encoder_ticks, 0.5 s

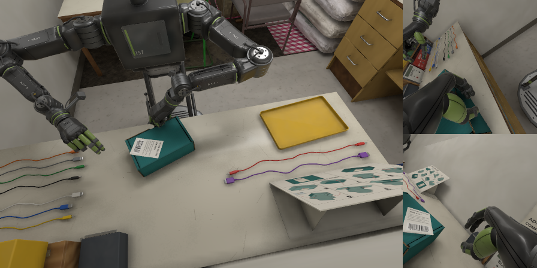R joints 96 81 -110 121 3 -1 81, 489 -220 157, 50 40 -77, 59 49 64, 29, tips 15 25 124, 24 69 126, 7 68 125, -10 41 66, -21 40 59. L joints 79 37 -89 121 80 -52 0, 347 -3 56, 0 0 -100, -10 100 0, 23, tips 16 -28 125, 23 -66 125, 6 -66 126, -10 -41 66, -22 -39 60. Torso joints 352. Base. Camera 870 105 755, -52 5 -85, 17 98 -5
3140,2967,791,3421,2078,2033,2966,29,15,25,124,24,69,126,7,68,125,-10,41,66,-21,40,59,2947,2464,1030,3421,2955,1451,2044,23,16,-28,125,23,-66,125,6,-66,126,-10,-41,66,-22,-39,60,352,0,0,2048

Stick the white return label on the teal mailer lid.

2836,2980,1088,3408,2081,2093,2915,29,15,25,124,24,69,126,7,68,125,-10,41,66,-21,40,59,2939,2474,1065,3290,3171,1403,1683,24,14,-27,124,23,-66,125,6,-66,125,-10,-41,67,-21,-39,60,352,0,0,2048
